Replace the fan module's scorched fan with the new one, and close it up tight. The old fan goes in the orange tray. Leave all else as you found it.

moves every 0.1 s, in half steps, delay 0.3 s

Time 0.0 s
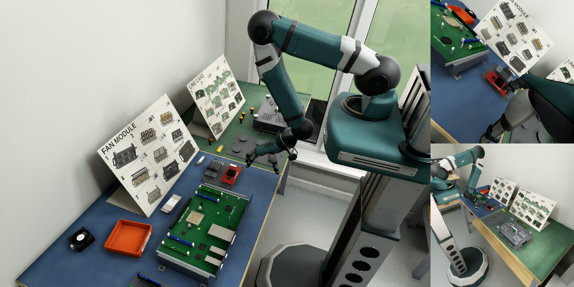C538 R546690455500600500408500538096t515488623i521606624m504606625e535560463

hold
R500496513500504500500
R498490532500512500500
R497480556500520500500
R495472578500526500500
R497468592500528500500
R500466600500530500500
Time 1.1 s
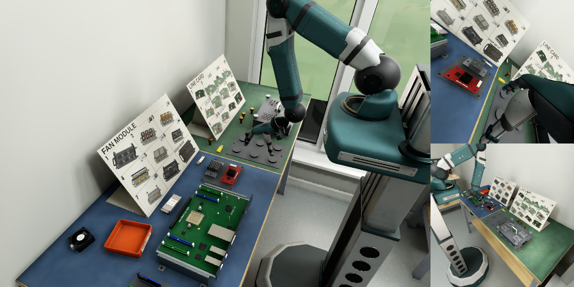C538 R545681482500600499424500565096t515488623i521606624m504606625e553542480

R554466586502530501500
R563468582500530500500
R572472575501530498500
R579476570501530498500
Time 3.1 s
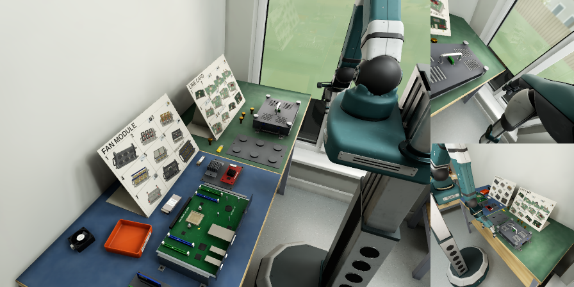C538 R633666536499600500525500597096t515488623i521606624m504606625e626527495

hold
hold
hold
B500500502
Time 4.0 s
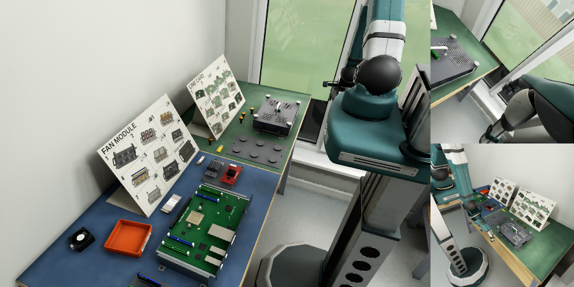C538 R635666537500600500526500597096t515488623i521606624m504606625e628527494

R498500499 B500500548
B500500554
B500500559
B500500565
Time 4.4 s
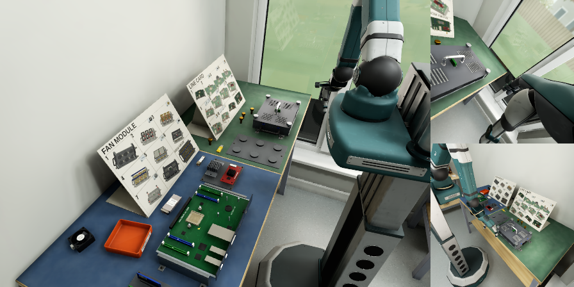C538 R622666537500600500514500599096t515488623i521606624m504606625e619527494

B500500570
B500500574
B500500577
R498500499 B500500579
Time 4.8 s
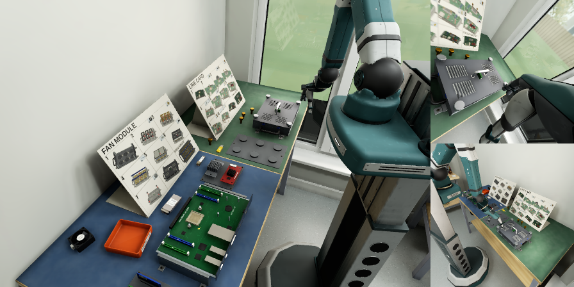C538 R600667534500600500494500600096t515488623i521606624m504606625e606527492

B500500581
B500500582
B500500581
B500500581
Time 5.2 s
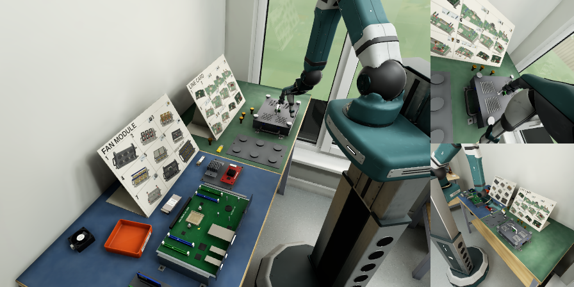C538 R575667525500600500470500595096t515488623i521606624m504606625e591527485

B500500579
B500500577
B500500573
B500500569
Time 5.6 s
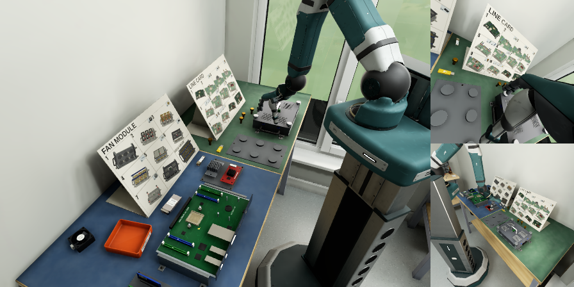C538 R552667510500600500448500585096t515488623i521606624m504606625e578527475

B500500564
B500500558
R499500502 B500500552
B500500545
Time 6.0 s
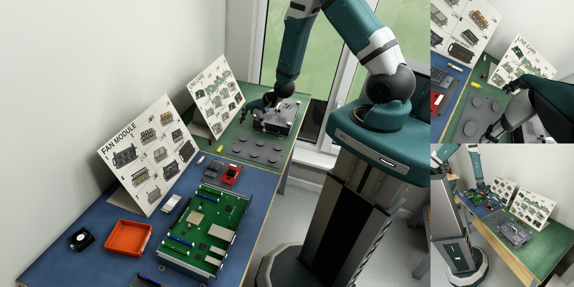C538 R536667493500600500431500572096t515488623i521606624m504606625e569527464

B500500538
B500500531
B500500523
R502500501 B500500515
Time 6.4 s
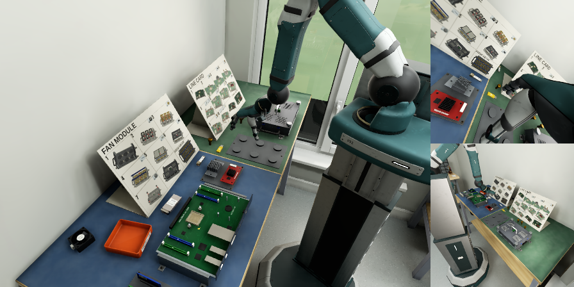C538 R528667480500600500421500562096t515488623i521606624m504606625e564527456

R502500501500502500500 B500500507
B497500501
R500500500500500500500 B490500499
B482500498
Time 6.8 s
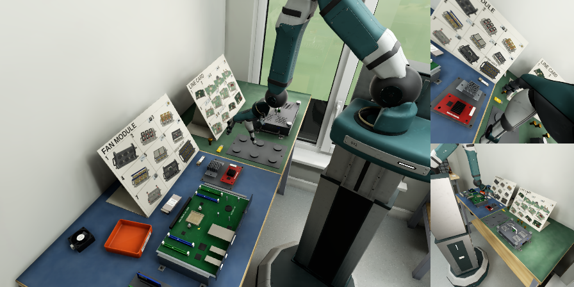C538 R525667475500600500419500558096t515488623i521606624m504606625e562527453

B474500498
B467500497
B460500497
B453500497
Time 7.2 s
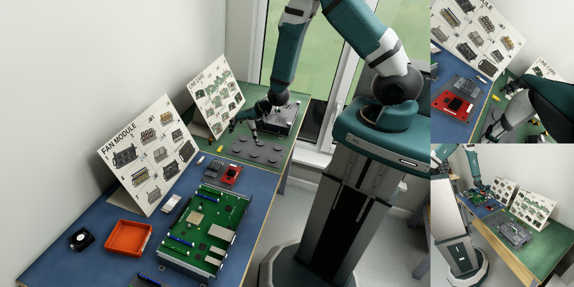C538 R530667481500600500419500558096t515488623i521606624m504606625e567527459

B447500497
B442500496
B438500496
B435500496
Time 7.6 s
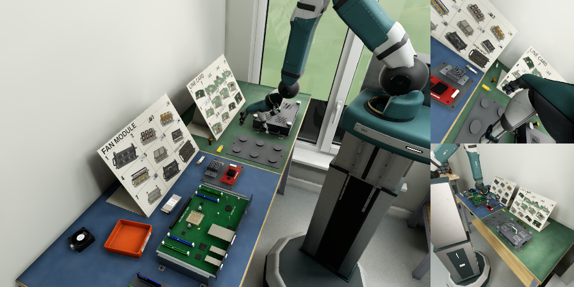C538 R544667496500600500419500559096t515488623i521606624m504606625e581527474

B433500495
B431501495
B429501495
B430500497
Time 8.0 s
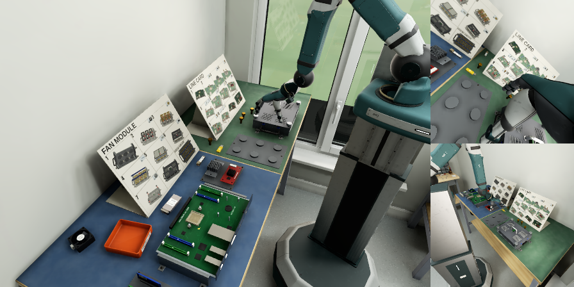C538 R564667518500600500420500560096t515488623i521606624m504606625e600527496

B432500498
B434500496
B437500495
B440500496
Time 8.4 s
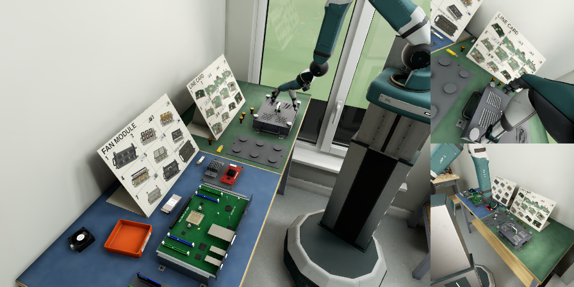C538 R586667542500600500421500561096t515488623i521606624m504606625e622527519

B446500496
B452500497
B458500497
B465500498
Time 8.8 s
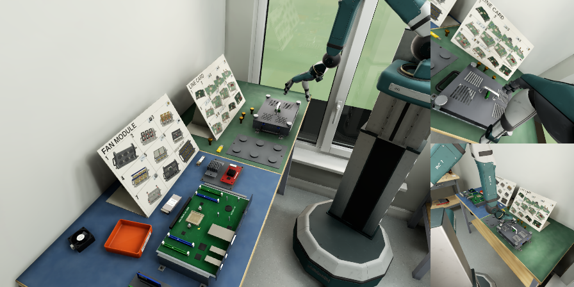C538 R605667562500600500421500562096t515488623i521606624m504606625e641527539

B472500498
B480500499
B488500499
hold
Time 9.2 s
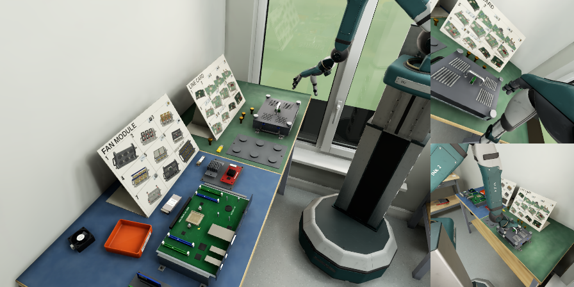C538 R616667574500600500422500562096t515488623i521606624m504606625e652527550

hold
hold
Rm500498500
Ri498500500m500481499
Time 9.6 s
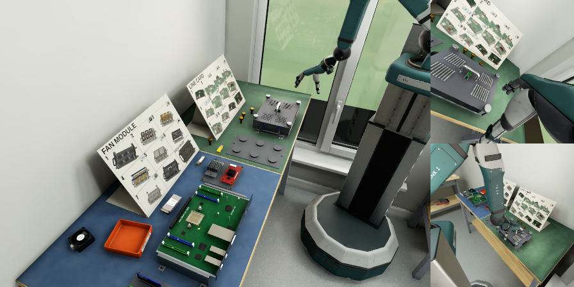C538 R618667577500600500422500563096t515488623i521606624m504606625e654527553

Ri496500500m500456485
Ri495500500m501444462
Rm502458456
Ri498500500m502481468
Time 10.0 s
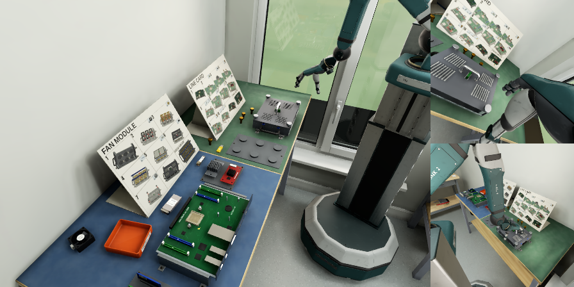C538 R618667577500600500422500563092t515488623i519606624m504585623e654527553

hold
Rm500499493
Rt500501500i499499500m500500495
R498512504t500511501i499489501
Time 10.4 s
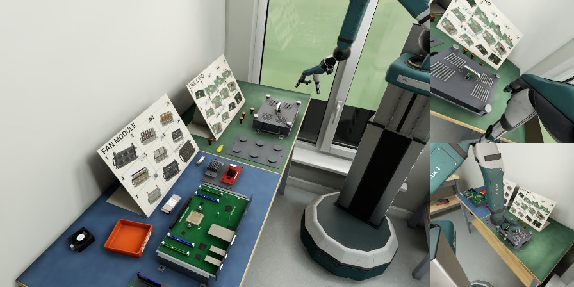C538 R618667577500600500422500563071t515488623i516605624m506543579e654527553

R496528509500502500500t500514501
R489546517t500515501i500485501
R483556525500502500500t500513500i500487500
R481548531500504500500t499513500i500487500
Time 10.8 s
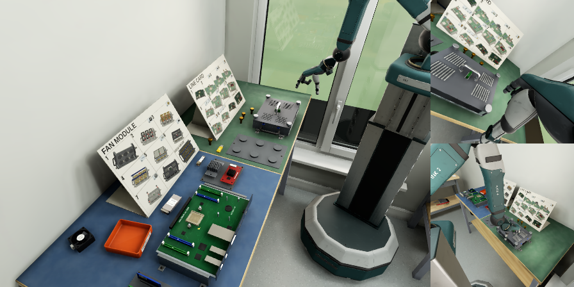C538 R618670577500600500422500563058t515497624i515596625m506544574e652530554

R481526531t500513500i500488500
R488510521t500512500i500489500
Rt501504500i501495500
R501500503t501519496i502481496m500500498
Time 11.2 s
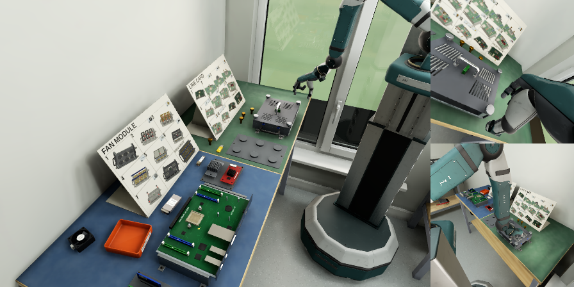C538 R614679584500600500424500565034t515513624i515580625m506543574e648539559

Rt500502500i500497500m500500501
Ri500499500m500500501
Rt499494502i499507502m500500501
hold
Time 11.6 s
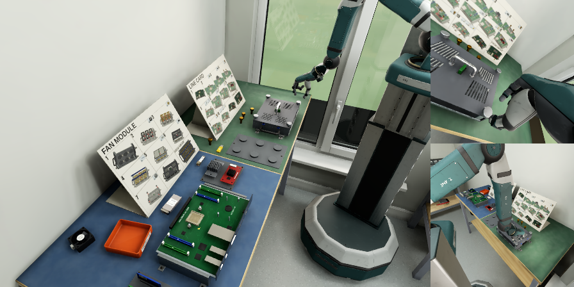C538 R613679585500600500424500565012t516527623i516565624m506543573e648540560

hold
hold
R500498500e504500495
Re508500493
Re508502493
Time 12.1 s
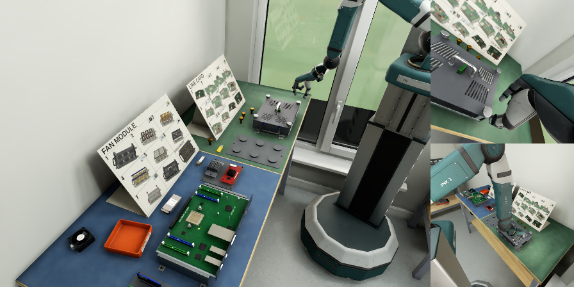C538 R613679585500600500424500565022t515521625i515572626m506543574e648540560

Re511502492
Re512504488
Re512504488
Re509502495
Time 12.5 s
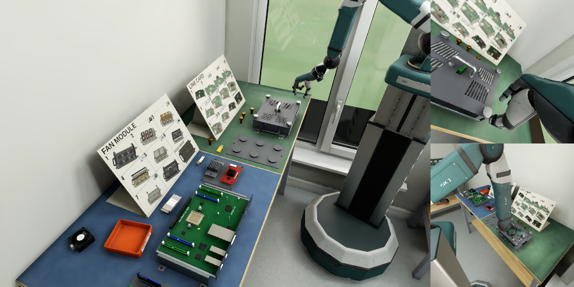C538 R613679585500600500424500565022t515521625i515572626m506543574e649540559

Re517504488
Re521504484
Re519504483
Re513502491
Re522506482
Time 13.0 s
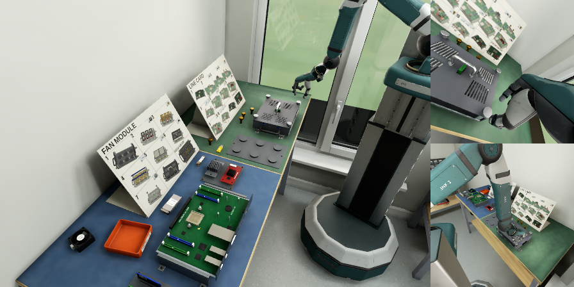C538 R613680585500600500424500565022t515521625i515572626m506543574e652541557

R500500500e512504488
Re524508478
Re513504491
Re524508478
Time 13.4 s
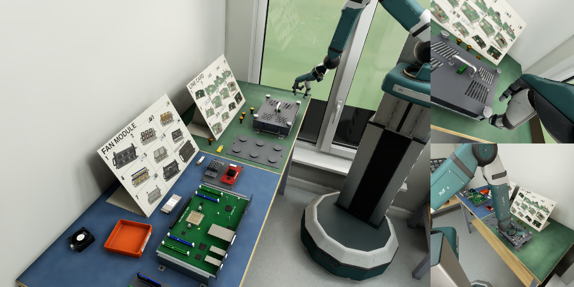C538 R613679585500600500424500565022t515521625i515572626m506543574e654541555

Re519508483
Re516506486
Re515508487
Re516508486
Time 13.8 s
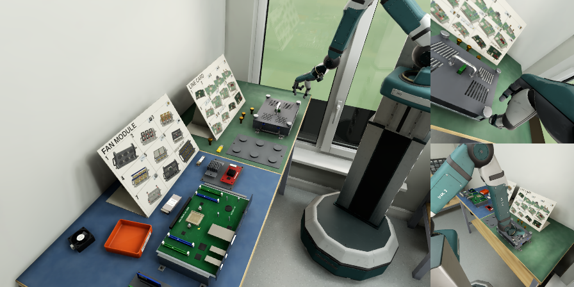C538 R613679585500600500424500565022t515521625i515572626m506543574e655541554

Re510504494
Re527510477
Re522508482
Re516506486
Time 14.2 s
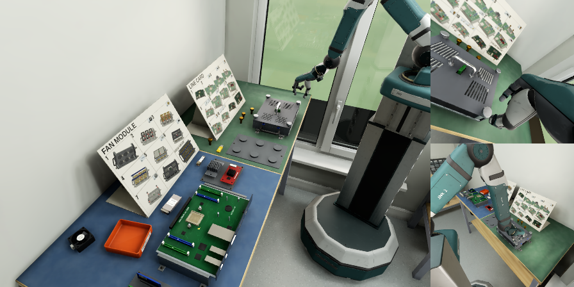C538 R613679585500600500424500565022t515521625i515572626m506543574e656542554

Re516508486
Re510504494
Re520508485
Re531514473
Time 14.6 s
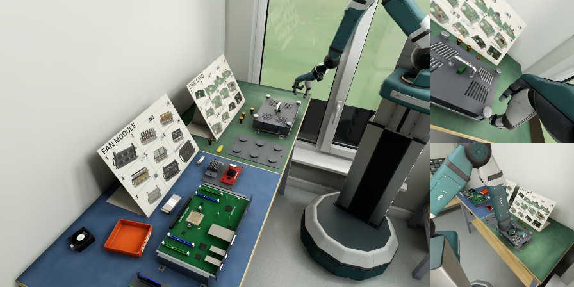C538 R613679585500600500424500565022t515521625i515572626m506543574e656542553

Re523508480
Re516508486
Re516510486
Re518508486
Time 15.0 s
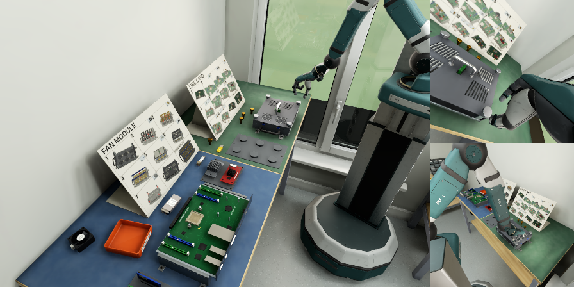C538 R614679585500600500424500565022t515521625i515572626m506543574e659543551

Re519508485
Re519508485
Re519508485
Re519508485
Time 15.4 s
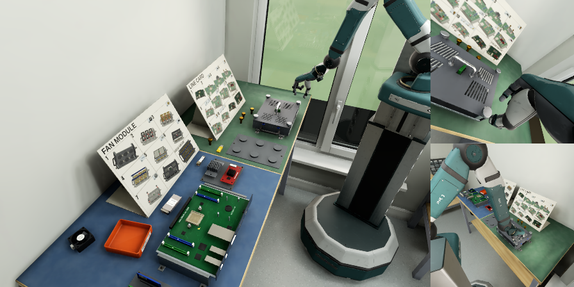C538 R613679585500600500424500565022t515521625i515572626m506543574e659543551

Re519508485
Re519508485
Re519508485
R500498500e512504490
Re519508485
Re512506490
R500500500e504504495
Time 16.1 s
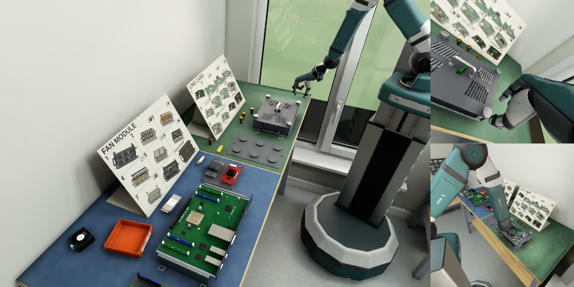C538 R613679585500600500424500565022t515521625i515572626m506543574e660543550

hold
hold
R501506498
R499522497
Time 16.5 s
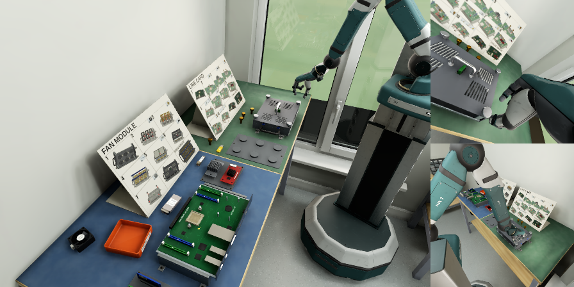C538 R613679585500600500424500565022t515521625i515572626m506543574e661544549

R497530496
R499534493
R499532493
R498530495500498500500
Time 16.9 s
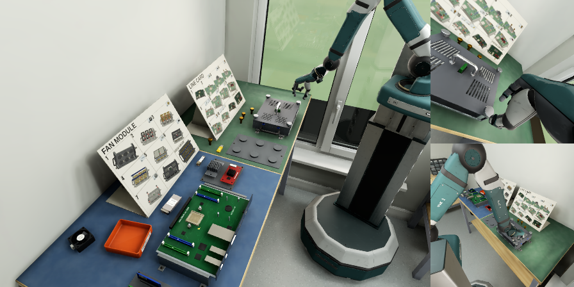C538 R613683584500600500424500565022t515521625i515572626m506543574e659547551

R499520497
hold
hold
R505500498t500502500i500498500
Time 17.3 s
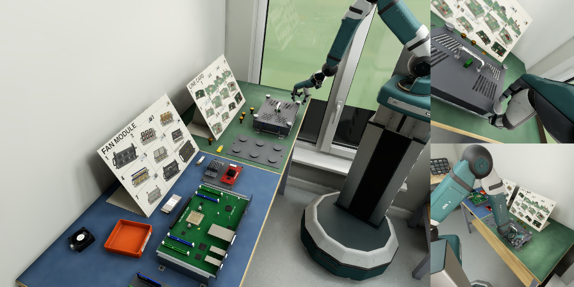C538 R613689583500600500423500564022t515521625i515572626m506543574e655551553

R528500498500504500500
R545500495500508500500
R526500493500504500500
R494500490500496500500i500494499
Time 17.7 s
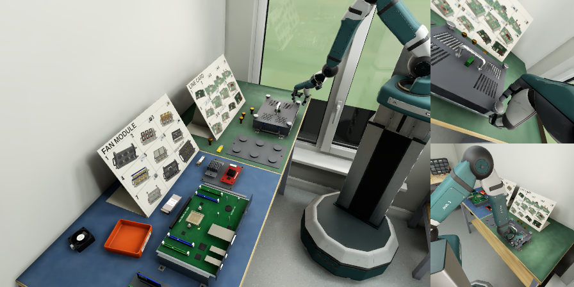C538 R615689583500600500424500565021t515522625i515572626m506543574e656551554

R478502485500494500500i500492499
R480502477500492500500i502491499
R489500468498492499500
R493500470498494499500i502489498
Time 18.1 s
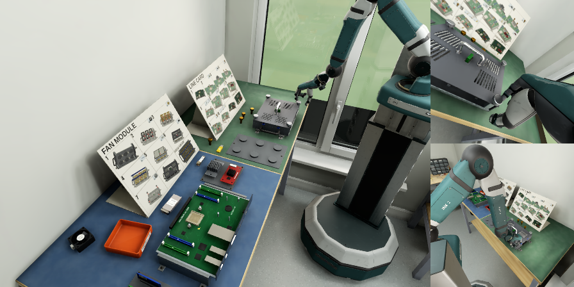C538 R616689582499600500424499565022t515523625i513576626m506543574e656551553

R466500506i501488498
R442500541i501489498
R466500539500502500500i500499500
R506500521500504500500i499504501
